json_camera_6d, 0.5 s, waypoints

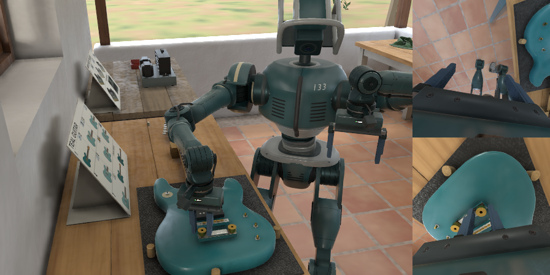R -11 241 1058, 3 90 42, -97 -7 22, 30. L 392 48 1073, 2 91 42, -95 -12 29, 110. Base. Camera 745, -2 -91 -42
{"right": {"position": [-0.011, 0.241, 1.058], "rotation": [-0.225, 0.420, -0.879, -0.974, -0.068, 0.216], "gripper": 0.030}, "left": {"position": [0.392, 0.048, 1.073], "rotation": [-0.315, 0.403, -0.860, -0.949, -0.119, 0.292], "gripper": 0.110}, "base": [0.000, 0.000, 0.000]}

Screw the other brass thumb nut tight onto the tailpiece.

{"right": {"position": [-0.011, 0.241, 1.058], "rotation": [-0.223, 0.421, -0.879, -0.974, -0.067, 0.215], "gripper": 0.000}, "left": {"position": [0.392, 0.048, 1.073], "rotation": [-0.315, 0.403, -0.860, -0.949, -0.119, 0.292], "gripper": 0.110}, "base": [0.000, 0.000, 0.000]}
